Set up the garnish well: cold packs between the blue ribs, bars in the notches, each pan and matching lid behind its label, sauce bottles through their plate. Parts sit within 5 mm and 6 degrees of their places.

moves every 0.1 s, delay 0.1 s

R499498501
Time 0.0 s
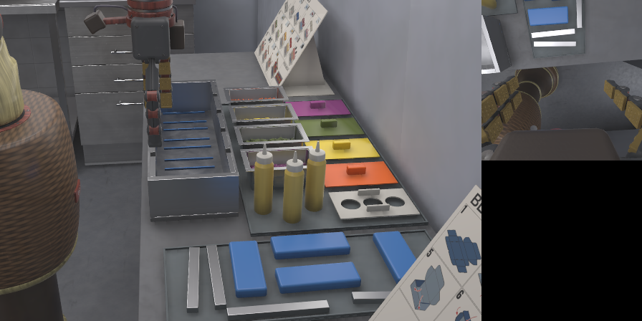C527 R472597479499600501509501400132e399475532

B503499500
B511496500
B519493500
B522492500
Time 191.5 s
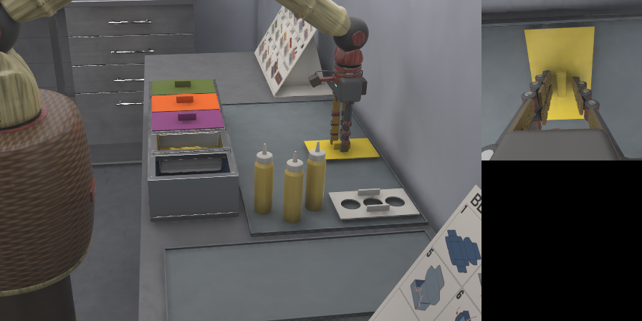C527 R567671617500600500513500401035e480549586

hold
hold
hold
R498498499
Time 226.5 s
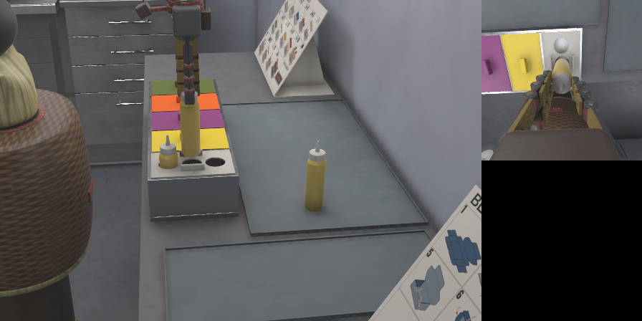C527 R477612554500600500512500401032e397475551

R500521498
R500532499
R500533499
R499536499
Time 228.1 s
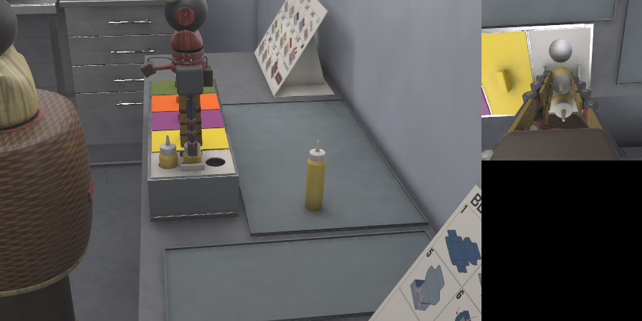C527 R478641553500600500513500401032e419484551

hold
hold
R499499500500500500516
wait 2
R499499499
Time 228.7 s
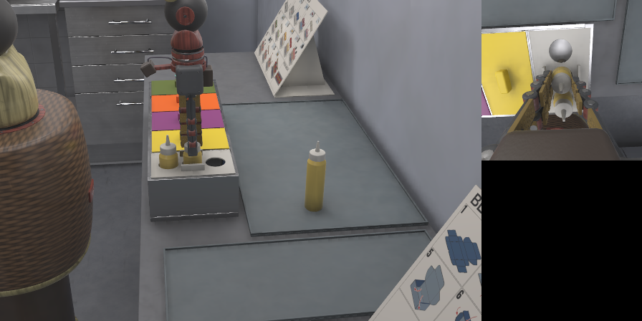C527 R478641553500600499512499401032e419484552

hold
hold
hold
hold
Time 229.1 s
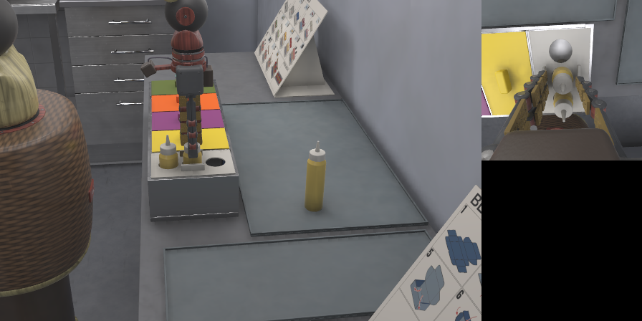C527 R478641553500600500512500401048e419485552

R499494499
R498483499
R499470499
R500459499
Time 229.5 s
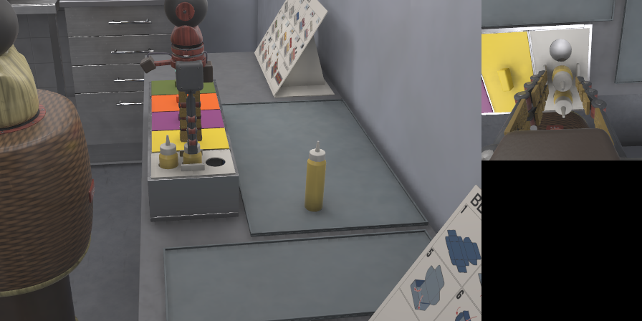C527 R477638553500600500513500401048e417483551

R507456499
R521463497
R536473496
R550483495
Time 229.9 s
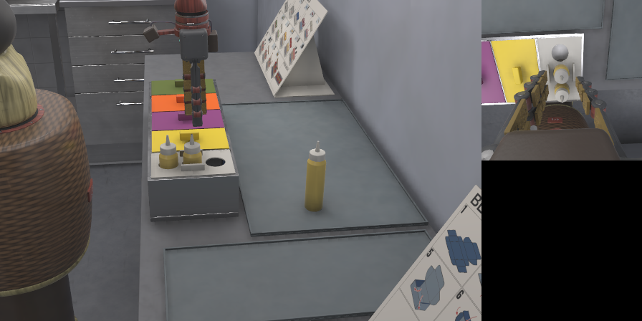C527 R482622553501600500513500401048e408478551

R556489495
R556493494
R555494494
R555496494
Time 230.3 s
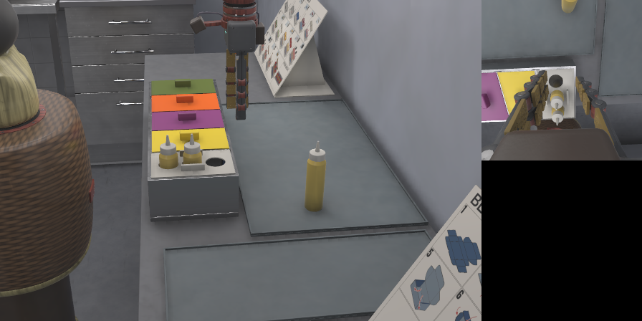C527 R505619551499600500513500401048e422482551

R556498494
R556502494
R555505494
R549510495
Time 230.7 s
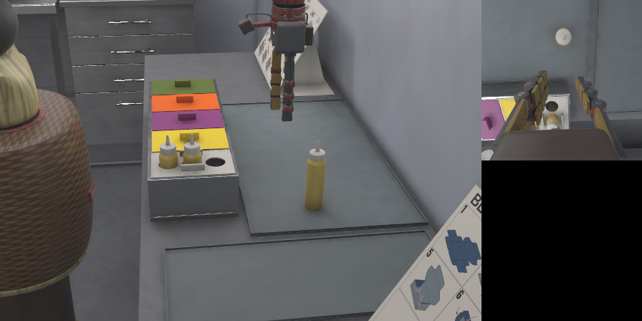C527 R528619550499600500513500401048e438489550

R540514496
R525517498
R513514499
R503507499
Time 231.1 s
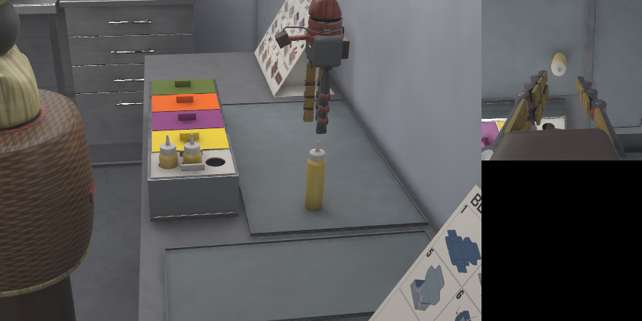C527 R543626549499600500512500401048e452499549

hold
hold
hold
R499510503
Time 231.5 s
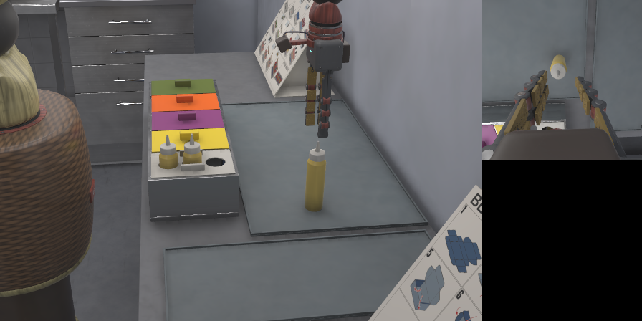C527 R543627548500600500513500401048e453500549

R499521506
R498532506
R499533503
R498528500
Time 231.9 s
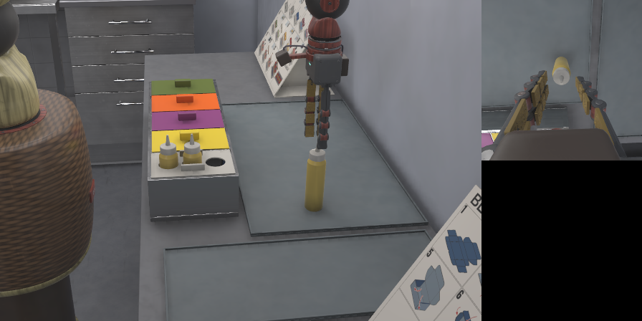C527 R543636550500600500512500401048e456504550

R499518499
R499507499
R498502499
hold
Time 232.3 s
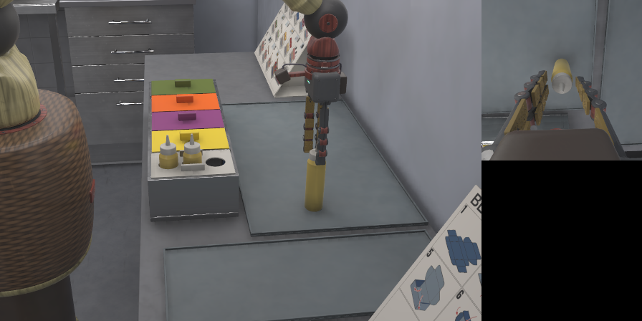C527 R543643550500600500512500401048e460508550

hold
hold
R499498500500500500480
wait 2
R499498499
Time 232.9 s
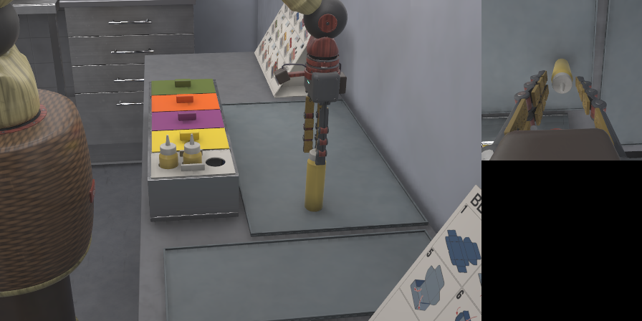C527 R543643550500600500512500401048e460508550

hold
hold
hold
hold
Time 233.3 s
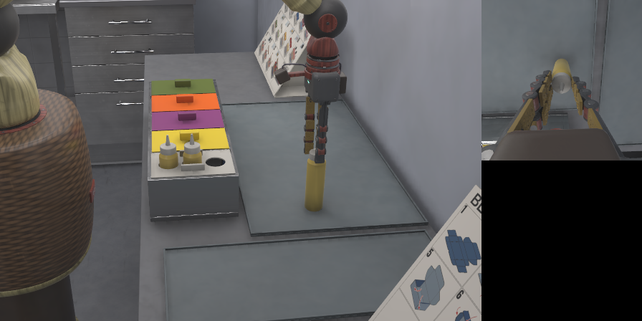C527 R543643550500600500513500401032e460508550

R497492500500500500494
R494480500
R486465501
R473456502
R461454503
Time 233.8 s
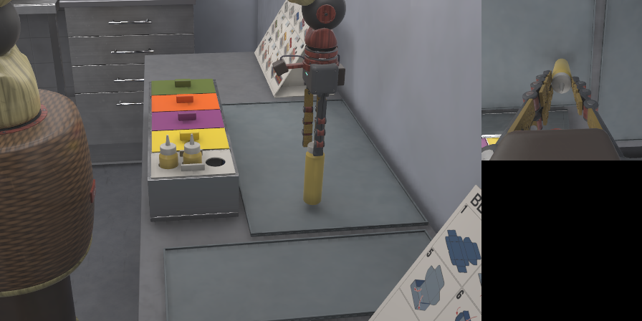C527 R541637551500600500513500401032e456504550

R454457503
R451461504
R450465504
R449467504
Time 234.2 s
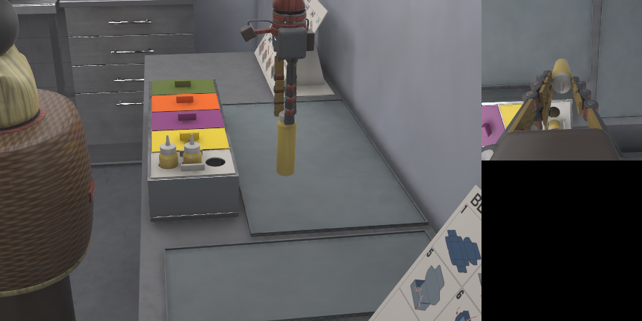C527 R524620552501600500513500401032e437489551

R447470504
R446474505
R447480505
R455491504
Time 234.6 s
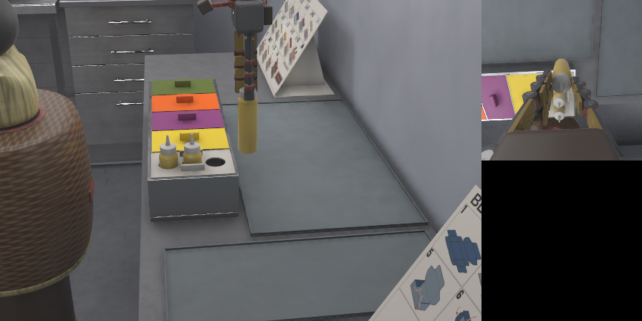C527 R504609554501600500513500401032e416479551

R467504502
R481512500
R493512499
R499508499
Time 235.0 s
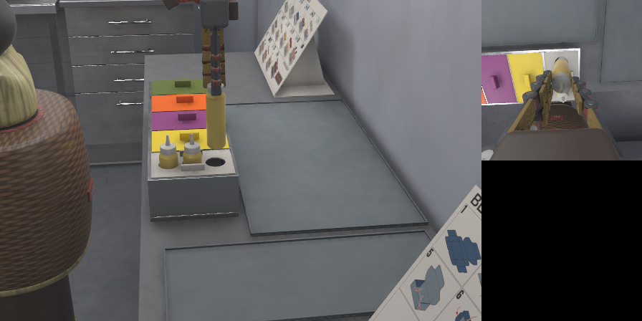C527 R490609555500600500513500401032e406476551

R499506499
R497503499
R497500499
hold
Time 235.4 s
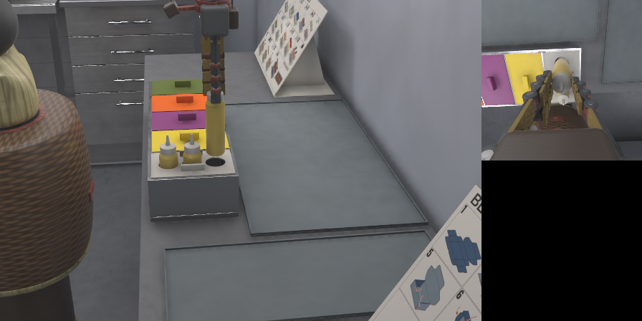C527 R490613555500600500513500401032e408477551

hold
hold
R500509499
R500521499
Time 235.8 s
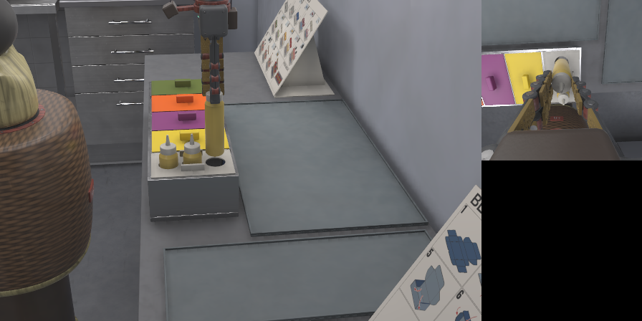C527 R490613555500600500513500401032e408477551

R499531499
R500533499
R499536499
R499535499
